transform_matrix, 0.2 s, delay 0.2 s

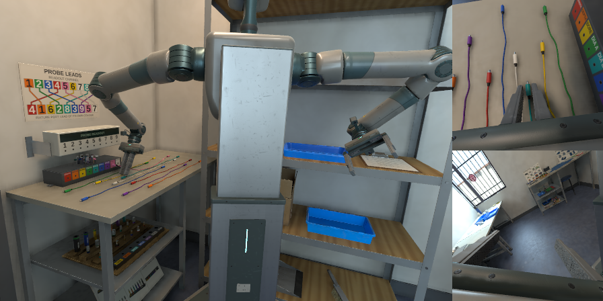R -118 -427 1048, -89 31 -33, 45 66 -60, 128. L 393 584 833, -47 18 -86, 37 93 -1, 19. Base. Camera -889 128 1235, 98 -7 -20, -6 -100 4
right matrix: -0.037 0.451 -0.892 -0.118 0.681 0.664 0.308 -0.427 0.731 -0.596 -0.332 1.048; gripper: 0.128
left matrix: -0.803 0.366 -0.470 0.393 0.319 0.931 0.180 0.584 0.503 -0.005 -0.864 0.833; gripper: 0.019
base: 0.000 0.000 0.000

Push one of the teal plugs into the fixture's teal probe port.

right matrix: -0.037 0.451 -0.892 -0.118 0.681 0.664 0.308 -0.428 0.731 -0.596 -0.332 1.048
left matrix: -0.810 0.360 -0.463 0.393 0.311 0.933 0.181 0.584 0.497 0.002 -0.867 0.816
